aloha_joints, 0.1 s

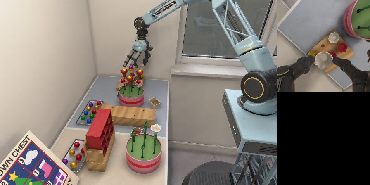R joints 54 43 25 85 -18 55 -72, 662 -465 182, 3 2 -100, 69 73 3, 44, tips 0 -35 176, 30 111 167, 0 32 178, -30 113 166. Torso joints 485. Base. Camera 473 820 786, 13 -83 -54, -99 -16 0
[0.950, 0.755, 0.434, 1.484, -0.317, 0.964, -1.259, 0.29, 0.000, -0.035, 0.176, 0.030, 0.111, 0.167, 0.000, 0.032, 0.178, -0.030, 0.113, 0.166, 0.485, 0.000, 0.000, 0.000]

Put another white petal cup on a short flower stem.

[0.982, 0.663, 0.484, 1.509, -0.291, 1.042, -1.273, 0.19, 0.000, -0.032, 0.175, 0.030, 0.111, 0.167, 0.000, 0.027, 0.177, -0.030, 0.111, 0.167, 0.485, 0.000, 0.000, 0.000]
